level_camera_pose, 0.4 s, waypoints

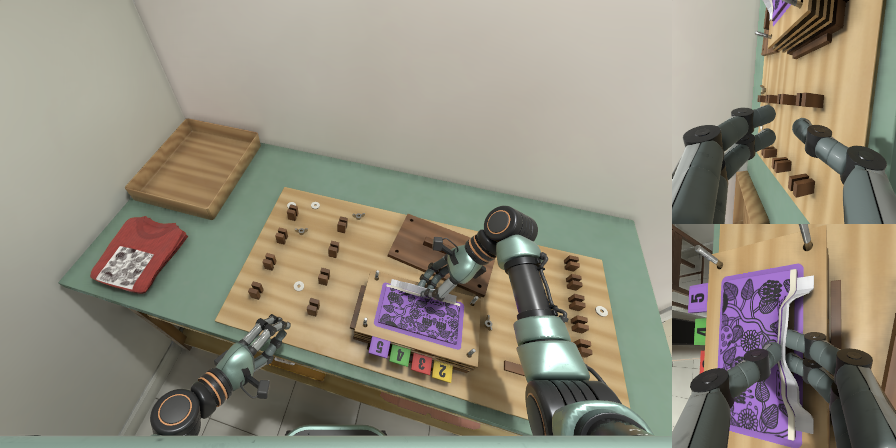R 208 710 320, -52 84 -16, 21 31 93, 0, tips 0 -9 145, 12 7 146, -12 6 147. L -118 695 222, 57 38 73, -8 91 -41, 14, tips 0 16 146, 12 -16 147, -12 -15 146. Base. Head 0 54. Camera 1641, 0 81 58, 100 0 0
R552678330448584484521531593000t500500500i500500500m500500500 L471674305557538573492591459014t500500500i500500500m500500500 B500500500 E500500

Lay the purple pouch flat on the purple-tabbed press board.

R552678330448584484521531593006t500496500i500504500m500504500 Lt500501500i500501500
